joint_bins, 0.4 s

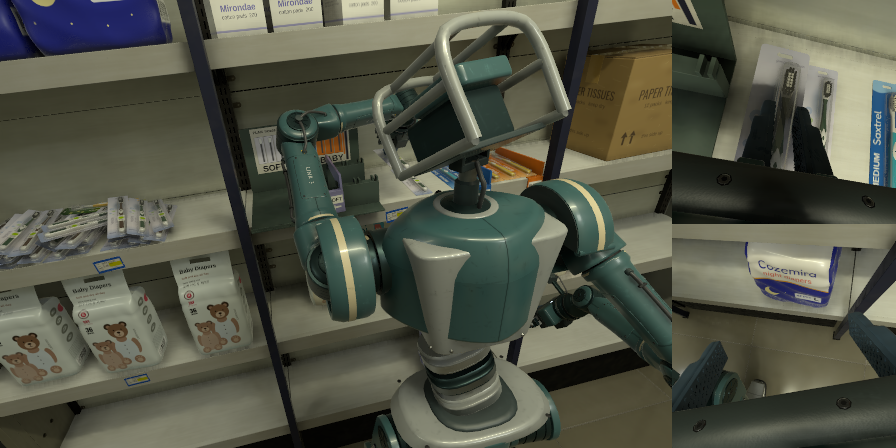R joints -55 17 28 123 63 -45 131, 222 -356 791, 60 23 -77, 35 -94 0, 110. L joints 126 6 -99 83 -95 80 78, 539 -43 1263, 67 0 -74, -1 -100 0, 17. Torso joints 450. Base. Camera -454 286 1595, 87 -12 -48, -19 -98 -9

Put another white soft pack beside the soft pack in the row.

128 128 128 128 128 128 128 255 104 111 114 105 111 110 130 33 128 128 128 128
